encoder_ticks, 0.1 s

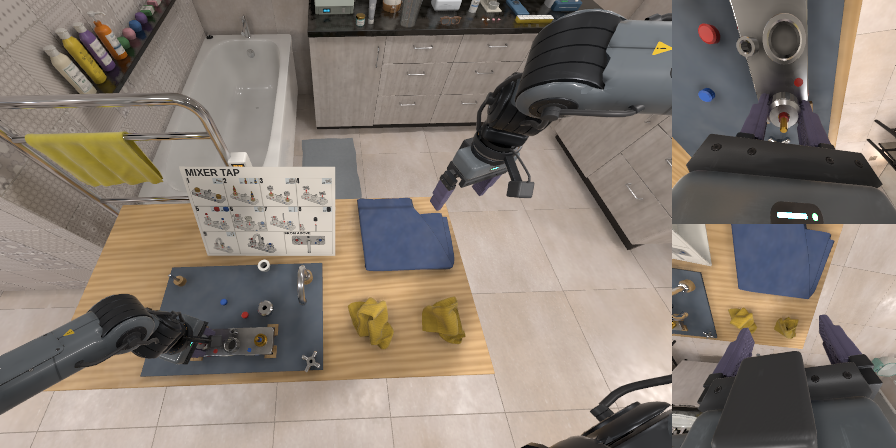R joints -24 131 25 116 -67 30 140, 421 -372 1204, 0 0 -100, 0 -100 0, 94. L joints 91 49 -128 110 -55 -11 -160, 395 286 897, 0 0 -100, -80 60 0, 41. Torso joints 761. Base. Camera 221 -23 1636, 45 -17 -87, -35 -94 0
1771,3537,2329,3371,1288,2386,3642,94,3085,2607,596,3294,1425,1925,227,41,761,0,0,2048

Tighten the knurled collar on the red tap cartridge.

1771,3537,2329,3371,1288,2386,3642,94,3085,2607,596,3294,1425,1925,228,54,761,0,0,2048
